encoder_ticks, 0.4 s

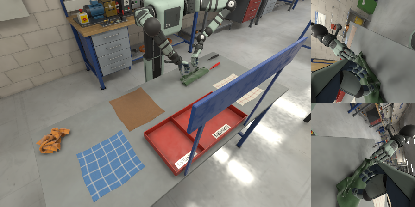R joints 104 24 29 126 -8 21 -125, 350 -34 56, 34 5 -94, -16 99 -1, 30, tips 13 18 105, 18 61 105, 3 61 105, -11 61 103. L joints 99 49 25 139 -12 34 -138, 318 120 58, 34 5 -94, -17 99 0, 31, tips 13 -18 104, 18 -61 105, 3 -61 105, -10 -61 102. Torso joints 835. Base. Camera 1059 -794 770, -57 39 -72, 58 82 -1
3228,2316,2379,3482,1957,2284,628,30,13,18,105,18,61,105,3,61,105,-11,61,103,3175,2601,2327,3627,1912,2432,480,31,13,-18,104,18,-61,105,3,-61,105,-10,-61,102,835,0,0,2048

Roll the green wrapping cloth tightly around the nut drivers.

3279,2308,2388,3475,2003,2204,718,30,13,18,105,17,61,106,3,61,105,-11,61,103,3268,2583,2315,3629,2002,2360,623,31,13,-17,105,18,-61,105,3,-60,105,-10,-61,103,835,0,0,2048
